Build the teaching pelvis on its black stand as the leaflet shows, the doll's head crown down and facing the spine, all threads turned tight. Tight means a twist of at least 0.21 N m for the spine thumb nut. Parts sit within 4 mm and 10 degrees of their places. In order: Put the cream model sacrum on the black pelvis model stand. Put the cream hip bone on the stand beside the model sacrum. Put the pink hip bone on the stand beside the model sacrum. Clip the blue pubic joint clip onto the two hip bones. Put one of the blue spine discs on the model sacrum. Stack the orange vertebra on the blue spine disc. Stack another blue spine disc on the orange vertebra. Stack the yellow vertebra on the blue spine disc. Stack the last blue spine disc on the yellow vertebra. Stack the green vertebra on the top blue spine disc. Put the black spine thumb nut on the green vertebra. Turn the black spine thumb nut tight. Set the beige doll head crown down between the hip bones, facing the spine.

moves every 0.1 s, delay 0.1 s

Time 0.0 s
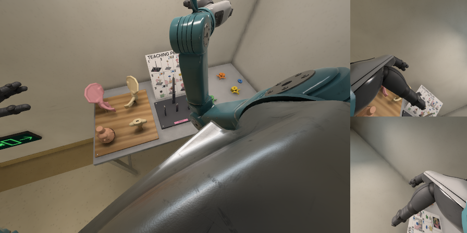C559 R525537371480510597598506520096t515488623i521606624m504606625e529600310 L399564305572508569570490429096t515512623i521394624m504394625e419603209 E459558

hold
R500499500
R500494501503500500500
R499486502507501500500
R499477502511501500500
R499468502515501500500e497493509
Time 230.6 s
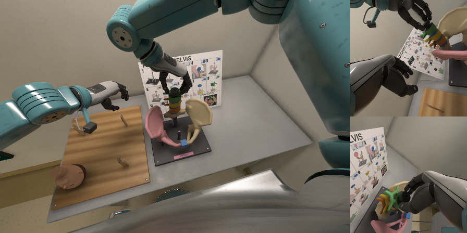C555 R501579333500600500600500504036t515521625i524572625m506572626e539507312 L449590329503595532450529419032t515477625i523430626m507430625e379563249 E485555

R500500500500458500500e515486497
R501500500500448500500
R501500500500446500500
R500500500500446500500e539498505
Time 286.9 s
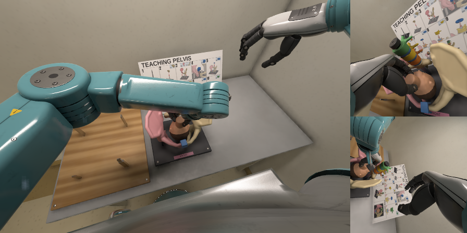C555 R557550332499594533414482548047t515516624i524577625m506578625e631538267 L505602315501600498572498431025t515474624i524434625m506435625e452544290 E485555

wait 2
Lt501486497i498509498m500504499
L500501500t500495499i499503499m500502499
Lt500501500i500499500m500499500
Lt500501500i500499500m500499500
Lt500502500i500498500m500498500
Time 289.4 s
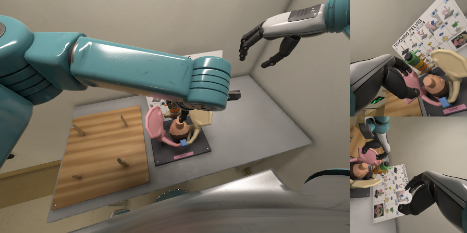C555 R557550332499594533414482548047t515516624i524577625m506578625e631538267 L501582312493600499540502408050t515486624i524421626m506421625e443527291 E485555

L482481503500519503500
L481482503501519503500e467492494
L480483504501518503500e466495493
L478484505501518503500e463493490
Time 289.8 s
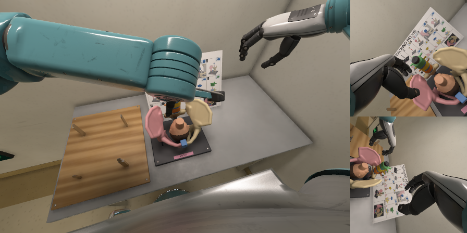C555 R557550332499594533414482548047t515516624i524577625m506578625e631538267 L493574313489599503513504401050t515486624i524421626m506421625e430522289 E485555

L477484506501518503500
L477484506502519502500
L477485506502519502500
L476485506502518503500
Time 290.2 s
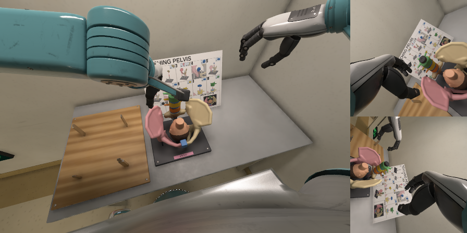C555 R557550332499594533414482548047t515516624i524577625m506578625e631538267 L483567316487599509485507401050t515486624i524421626m506421625e415520284 E485555

L476484506502518502500
L476485506502518502500
L475485507502519502500
L476486507503519502500
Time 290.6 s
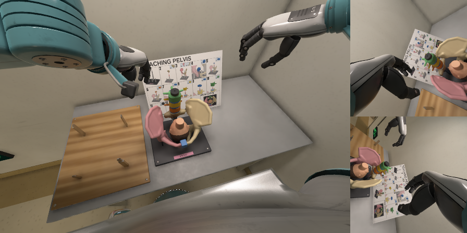C555 R557550332499594533414482548047t515516624i524577625m506578625e631538267 L474561318487598515462509408050t515486624i524421626m506421625e399520275 E485555

L476486507503518501500
L475486506503518501500
L475486507503519501500
L476487507503519501500
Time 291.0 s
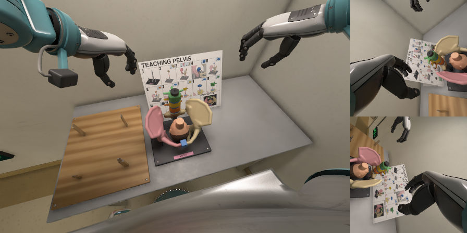C555 R557550332499594533414482548047t515516624i524577625m506578625e631538267 L463554322490597524435512425050t515486624i524421626m506421625e387523265 E485555

L476487507503519501500
L477488507503518501500
L479492507503518501500
L482495507503517500500
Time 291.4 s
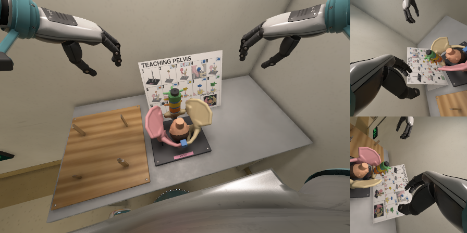C555 R557550332499594533414482548047t515516624i524577625m506578625e631538267 L454550325496596529419514443050t515486624i524421626m506421625e380526258 E485555

L490502506502513500500
L496507505502508500500
L500506503501504500500
hold
